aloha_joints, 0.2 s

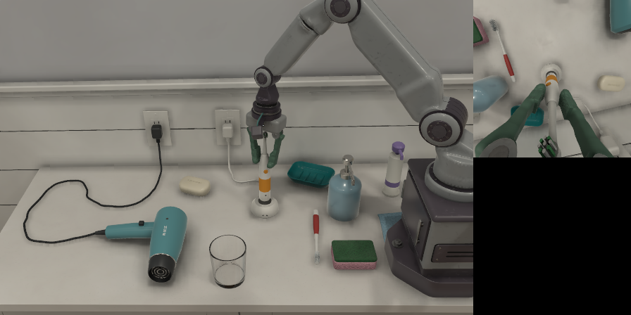R joints 27 41 103 7 36 -92, 390 -180 162, 4 6 -100, 86 -50 0, 24. Camera 399 841 859, 5 -83 -56, -100 -3 -4
[0.468, 0.711, 1.804, 0.121, 0.622, -1.610, 0.24]

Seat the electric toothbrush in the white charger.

[0.466, 0.724, 1.807, 0.124, 0.608, -1.611, 0.13]
